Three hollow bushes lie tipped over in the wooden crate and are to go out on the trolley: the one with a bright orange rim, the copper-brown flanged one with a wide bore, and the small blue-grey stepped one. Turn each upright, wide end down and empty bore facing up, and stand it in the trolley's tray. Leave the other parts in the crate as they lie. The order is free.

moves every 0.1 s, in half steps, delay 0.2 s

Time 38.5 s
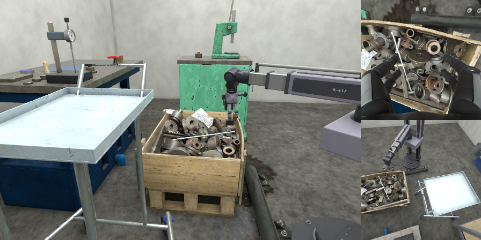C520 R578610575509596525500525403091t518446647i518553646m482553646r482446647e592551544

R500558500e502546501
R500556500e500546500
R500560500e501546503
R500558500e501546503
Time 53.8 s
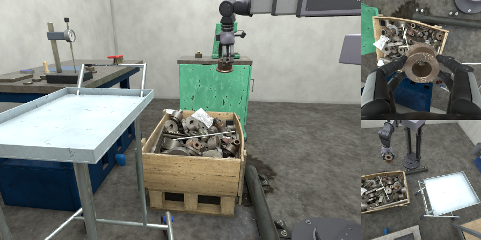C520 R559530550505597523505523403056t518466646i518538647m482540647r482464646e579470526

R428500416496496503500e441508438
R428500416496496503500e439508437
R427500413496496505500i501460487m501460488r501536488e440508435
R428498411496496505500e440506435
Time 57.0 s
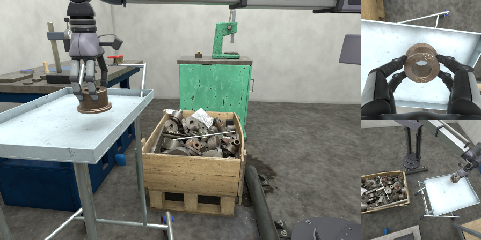C520 R442532402500600502498502400056t519466646i518538647m482540647r482464646e468470408

R458496444498504499500e453508450
R478496467i501460487m501459487r501537487e474508472
Re489508490
Ri501460487m501459487r501537487
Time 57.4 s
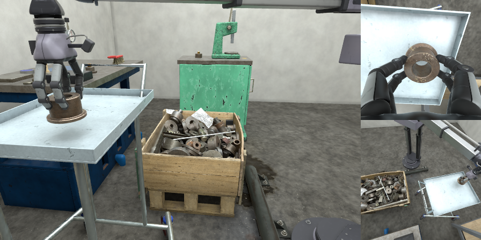C520 R430532386501600501494501400056t518466646i518538647m482540647r482464646e454470393

hold
hold
R502506501e500518500
R502520501e500528500
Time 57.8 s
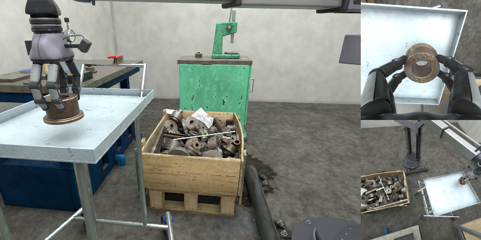C520 R430532386501600501494501400056t519466646i518538647m482540647r482464646e455470393

R502538501e500538500
R502548501e500544500
R502550501e500548500
R502542501e500546500
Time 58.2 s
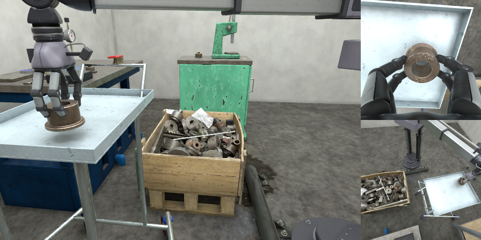C520 R430537386501600501494501400056t519466646i518538647m482540647r482464646e454474393

R502526501e498538499
Re500518500
Ri501461487m501460488r501537487
R501496498500502500500
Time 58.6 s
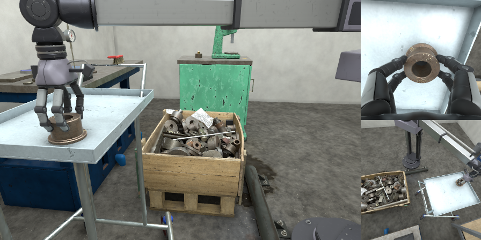C520 R430545387500600500494500400056t519466646i518538647m482540646r482464646e454483393

Ri501461487m501459487r501537487e499506497
Ri501461487m501460488r501537487e499508497
Re500506500
Re500508500
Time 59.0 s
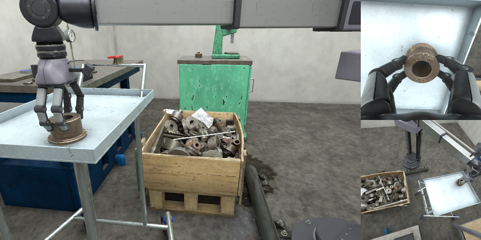C520 R430545386501600500493500400056t519466646i518538647m482540647r482464646e455483393

R502498501i501461487m501460488r501537487e502510501
R502500501i501461487m501460488r501537487e500512500
R502502501i501461487m501459487r501537487e500514500
Ri501461487m501459487r501537487e500510500
Ri501461487m501460488r501537487
hold
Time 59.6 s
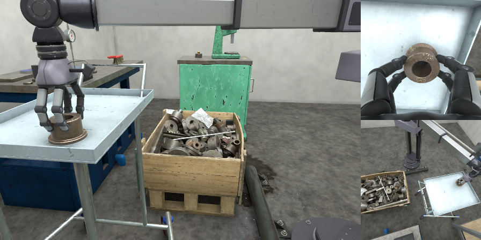C520 R431545387500600500493500400056t518466646i518538646m482540646r482464646e454484393

hold
R500508500t500515497i501475495m501475495r501523495
Rt500503500i500496500m500495500r500504500
Rt500499500i500501500m500501500r500499500
Rt500498500i500501500m500501500r500499500
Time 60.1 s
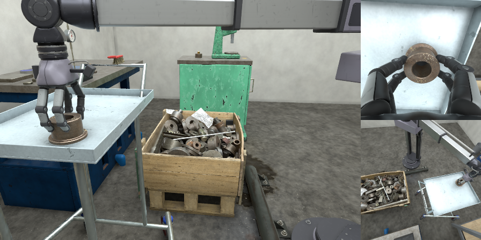C520 R431545387500600500493500400057t519465646i518539646m482540646r482464646e454485393

R498502499t500498500i500502500m500502500r500499500
Rt500498500i500502500m500502500r500498500
Rt500492500i500507500m500507500r500493500
Rt500485500i500512500m500511500r500487500
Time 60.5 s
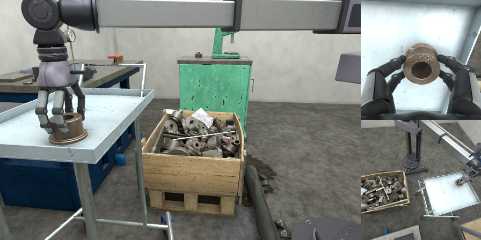C520 R431546387500600500493500400063t519462646i518541647m482542646r482461646e454485393

Rt500488500i500509500m500508500r500489500
Rt500494500i500504500m500503500r500494500
hold
hold
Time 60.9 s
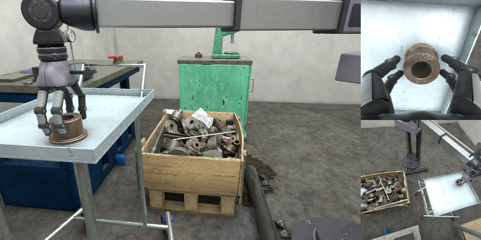C520 R431546387500600500493500400085t519449647i518551647m482551647r482450646e454485393

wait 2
R500496500
R500486500e500486500
R500468500e500470500
R500456500e500458500
R500456500e500456500
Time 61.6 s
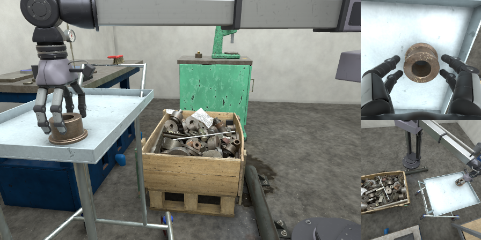C520 R431544387500600500493500400085t519449647i518551647m482551647r482450646e454483393

R500470500e500470500
R500486500
hold
hold
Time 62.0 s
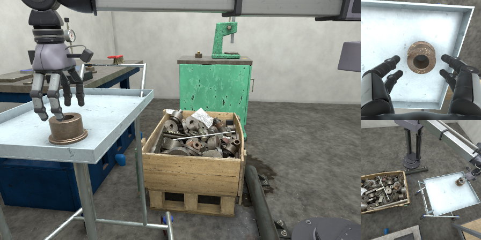C520 R431537387500600500493500400085t519449647i518551647m482551647r482450646e454475393

R515502520500502500500t500506500i500496500m500496500r500505500
R531500542500506500500t500512500i500491500m500491500r500510500
R549500568500510500500i500488500m500488500r500512500
R561500581500512500500t500502500i500495500m500495500r500505500
R565500590500512500500t500511499i500481498m500481498r500519498
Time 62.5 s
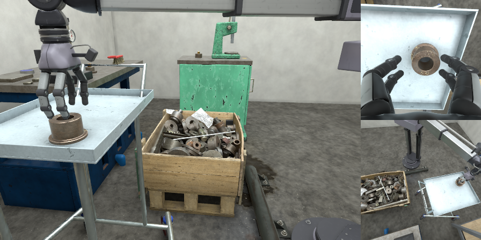C520 R433537391500600500491500400077t519455647i518548647m482548647r482454646e457475397

R567500591500514500500t500502500i500497500m500497500r500502500
R567500591500514500500t500509499i500487499m500487499r500513499
R566500592500514500500t500497501i500505501m500505501r500494501
R566500592501514498500t500497500
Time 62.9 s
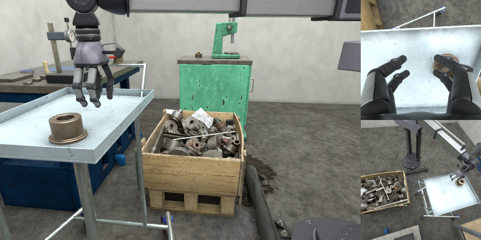C520 R448537411500600500481500402053t519465646i518533646m482533646r482467646e474475418

R565500590501514498500
R565500590500516500500
R568500593502516501500
R566498592502516501500
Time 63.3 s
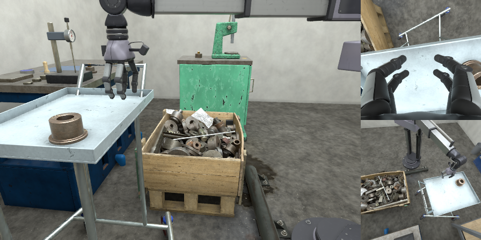C520 R460537427501600500472500404058t519462646i518537647m482537647r482464647e484475430

R565500590501516498500
R566500592501518498500
R569500591500518500500
R569500591500518500500
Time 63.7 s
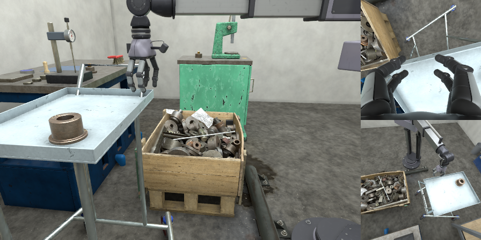C520 R474537446500600500461500408060t519462646i518537647m482537647r482463647e498475448

R566500592500518500500
R564500592501518498500
R565500590501518498500
R567500591502518501500
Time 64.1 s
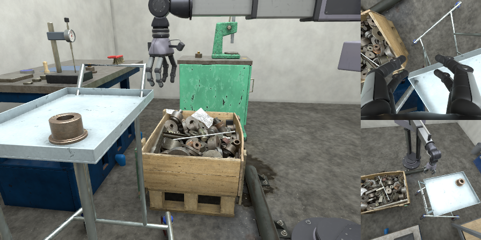C520 R489537468500600500448500414060t519462646i518537647m482537647r482462647e515475469

R567500591502520501500
R565500590500520500500
R565500590501520498500
R566500592501520498500
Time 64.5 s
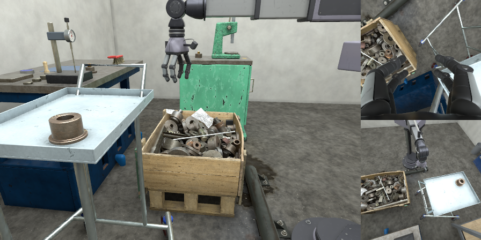C520 R503537486500600500437500422060t519462646i518537647m482537647r482462647e529475485

R565500590500522500500
R565500590500522500500
R566500592502522501500
R566500592503522499500
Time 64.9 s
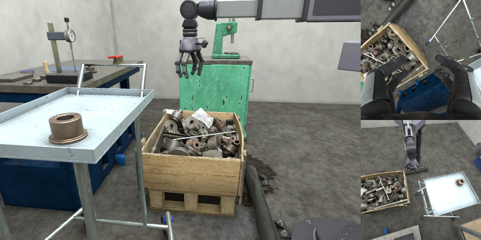C520 R515537503500600500427500431060t519462646i518537647m482537647r482462647e539475497

R567500591501522498500
R567500591501522498500
R567500591500524500500
R565500590500524500500
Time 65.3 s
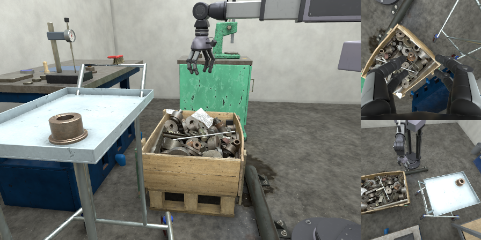C520 R528537522500600500417500444060t519462646i518537647m482537647r482462647e551475513

R564500592500524500500
R564500592503524499500
R568500593503524499500
R565500590501524498500
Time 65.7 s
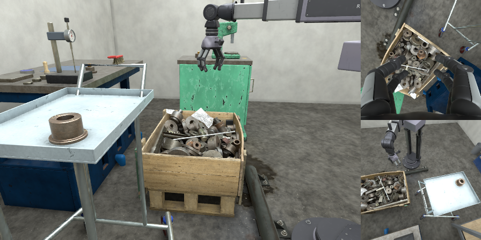C520 R542537541500600499409500458060t519462646i518537647m482537647r482462647e564475529

R564500587500524500500
R554500576500520500500
R540500555503514499500
R521500530503508499500
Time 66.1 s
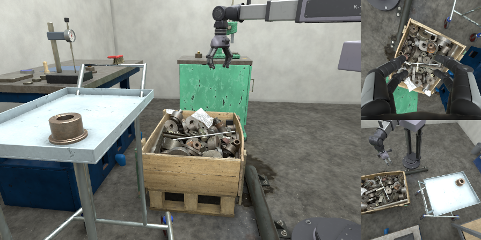C520 R555537560500600499403500475060t519462646i518537647m482537647r482462647e575475545

hold
hold
hold
hold
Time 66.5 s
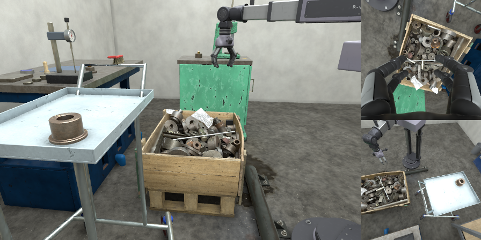C520 R561537568500600500402500482060t519462646i518537647m482537647r482462647e580475552

R500500500
R500504500
R500510500
R500518500e499518502
R500526500e499526502
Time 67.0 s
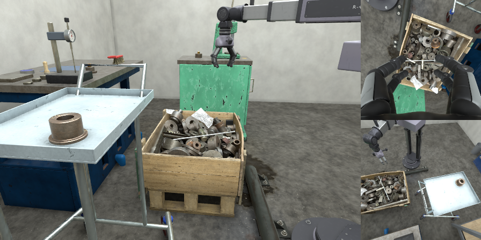C520 R561537568500600500402500482060t519462646i518537647m482537647r482462647e580475551

R500534500e499534502
R500540500e499540502
R500546500e499542502
R500552500e499546502
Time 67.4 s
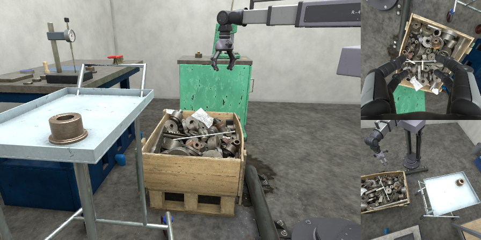C520 R561543568500600500402500482060t519462646i518537647m482537647r482462647e580483551

R500560500e499548502
R500558500e499546502
R500558500e499546502
R500562500e499546502
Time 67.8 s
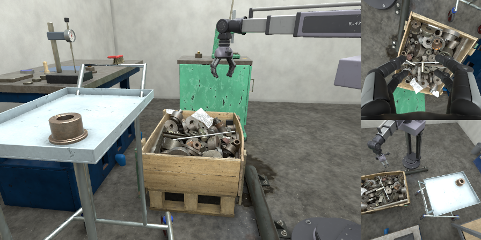C520 R561552568500600500402500482060t519462646i518537647m482537647r482462647e580490552

R500560500e499546502
R500558500e499546502
R500562500e499546502
R500562500e499548502
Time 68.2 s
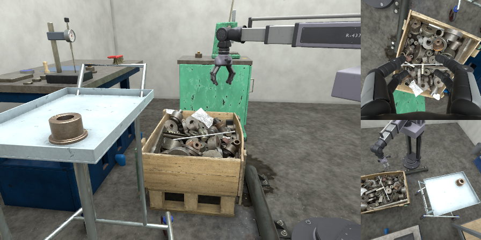C520 R561563568500600500402500482060t519462646i518537647m482537647r482462647e580502552

R500562500e499546502
R500558500e499546502
R500558500e499546502
R500560500e499546502
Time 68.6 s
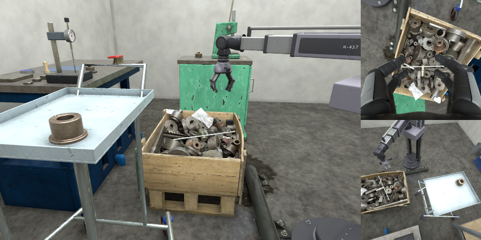C520 R561573568500600500402500482060t519462646i518537647m482537647r482462647e580513552

R500560500e499546502
R500560500e499546502
R500560500e499546502
R500560500e499546502
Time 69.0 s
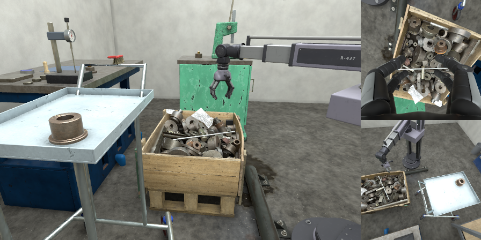C520 R561583568500600500402500482060t519462646i518537647m482537647r482462647e580523552

R500560500e499546502
R498558499e499546502
R500560500e499546502
R500560500e499546502
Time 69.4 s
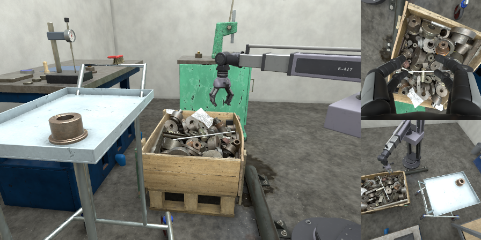C520 R561593568500600500402500482060t519462646i518537647m482537647r482462647e580533552

R500562500e499546502
R500560500e499546502
R500560500e499546502
R500562500e499546502
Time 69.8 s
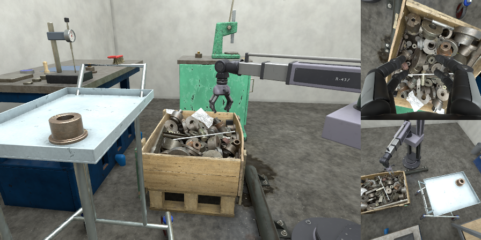C520 R561601568500600500402500482060t519462646i518537647m482537647r482462647e580540552

R500560500e499546502
R500558500e499546502
R500558500e499546502
R500556500e499546502
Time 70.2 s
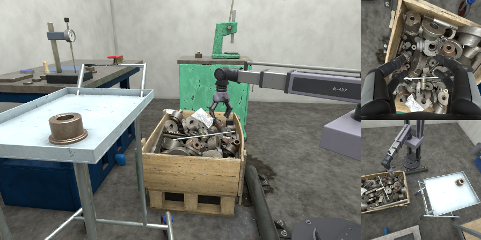C520 R561611568500600500402500482060t519462646i518537647m482537647r482462647e580550552

R500548500e499546502
R500538500e499540502
R500526500e499526502
R500514500e499514502
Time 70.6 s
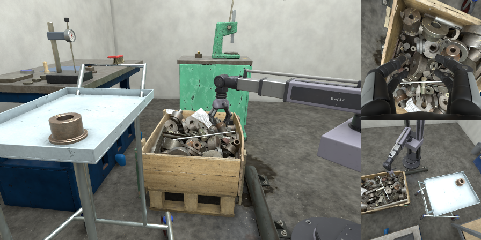C520 R561623568500600500402500482060t519462646i518537647m482537647r482462647e580562552

hold
hold
hold
hold
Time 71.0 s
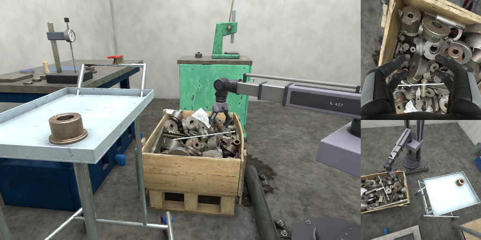C520 R561625568500600500402500482060t519462646i518537647m482537647r482462647e580564552

R500504500
R500514500e499514502
R500530500e499530502
R500544500e499542502
R500556500e499548502
R500560500e499548502
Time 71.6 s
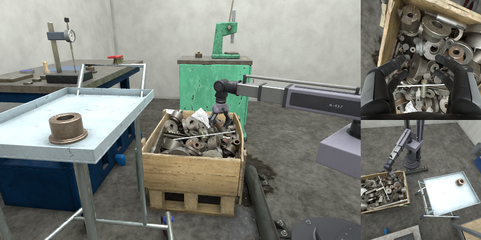C520 R561628568500600500402500482060t519462646i518537647m482537647r482462647e580567552

R500560500e499546502
R500560500e499546502
R500558500e499546502
R500552500e499546502
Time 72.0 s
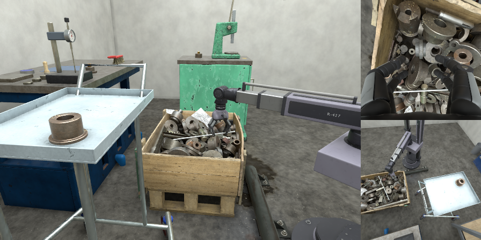C520 R561638568500600500402500482060t519462646i518537647m482537647r482462647e580577552

R498538499e497538501
hold
hold
hold
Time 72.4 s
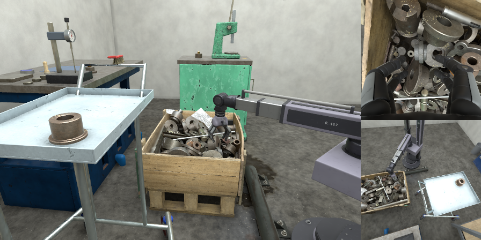C520 R561648568500600500402500482060t519462646i518537647m482537647r482462647e580586552

hold
hold
R504500502498502504500
R505500503497504505500
R505500503
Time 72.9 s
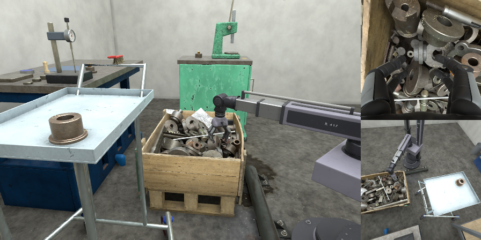C520 R561648568500600500402500482060t519462646i518537647m482537647r482462647e580586551

R502500501501500503500
hold
R500500500500500500500
hold
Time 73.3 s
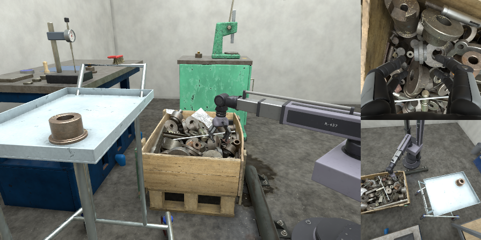C520 R562648568497600499401497483060t519462646i518537647m482537647r482462647e582586552

R499508502e499508502
R500524500e502524501
R500542500e502538501
R500556500e500548500
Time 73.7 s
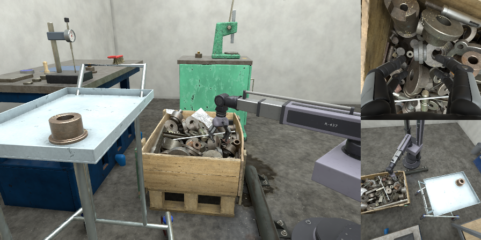C520 R561648568497600499401497483060t519462646i518537647m482537647r482462647e582587552

R500560500e500548500
R500560500e500548500
R500560500e500546500
R500556500e502546501
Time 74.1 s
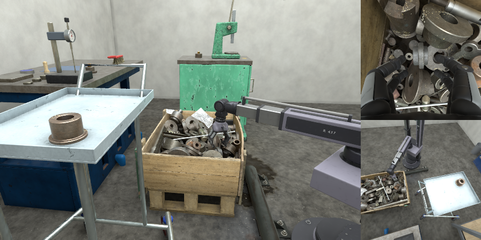C520 R561657568498600499401498483060t519462646i518537647m482537647r482462647e582596552

R500544500e502544501
hold
hold
hold
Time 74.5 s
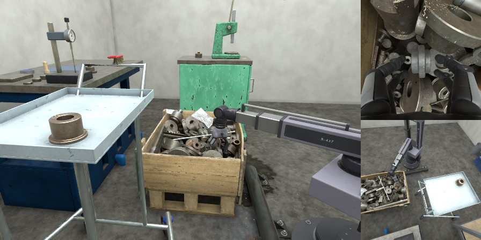C520 R561668568497600499401497483060t519462646i518537647m482537647r482462647e582607552

R500500500
hold
Rt500503500i500497500m500497500r500503500
Rt500505500i500495500m500495500r500505500
hold
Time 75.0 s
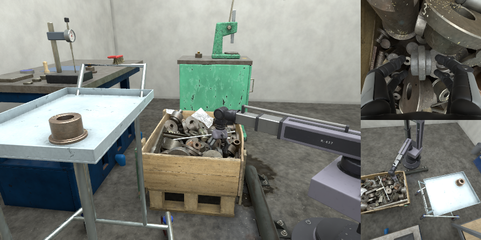C520 R561668568497600499401497483060t519462646i518537647m482537647r482462647e582606552

Rt500505500i500495500m500495500r500505500
Rt500505500i500494500m500495500r500505500
Rm500495500r500505500
Rt500505500i500494500m500494500r500505500
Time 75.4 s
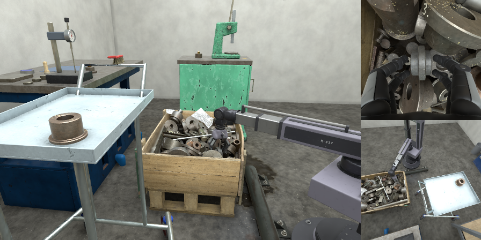C520 R561668568497600499401497483049t519467646i518532647m482532647r482468647e582606552

Rt500505500i500494500m500494500r500505500
Rt499500500i500494500m500494500r500501500
R500500500t500499500i500499500m500494500
Rt500502500i500497499m500498499r500503499
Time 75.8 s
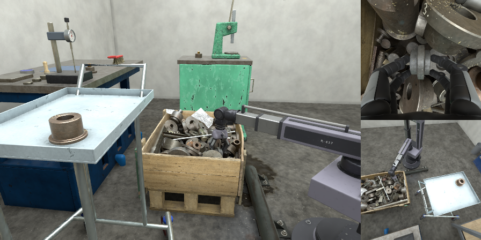C520 R562668568498600500401497483039t519472647i518527647m482526647r482470647e582606552

Rt500513497i500484495m500486495r500519495
Rt500524492i500471488m500474489r500534488
Rt500529488i500463482m500465483r500542481
Rt500528489i500463482r500540482
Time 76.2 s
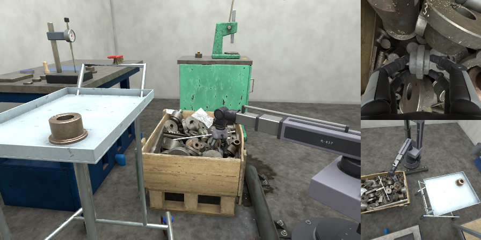C520 R562668568497600499401497483037t518472647i518525647m482523646r482470647e582606552

Rm500465483
Rt500526490r500538483
hold
hold
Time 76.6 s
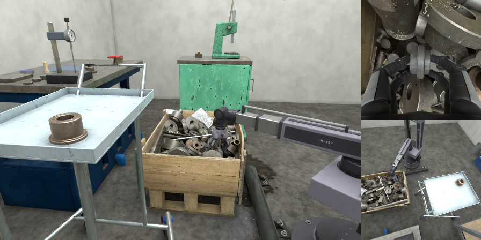C520 R562668568498600499401497483035t518473646i518525647m482523646r482472646e582606552

hold
R500498500
R500492500e500492500
R500484500e500484500
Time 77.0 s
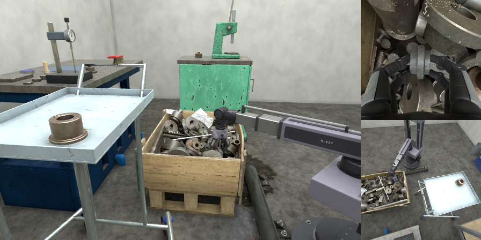C520 R562668568498600499401497483035t518473646i518525647m482523646r482472646e582606552

R498476499e500476500
R500468500e500470500
R500456500e502464501
R502452501e502458501
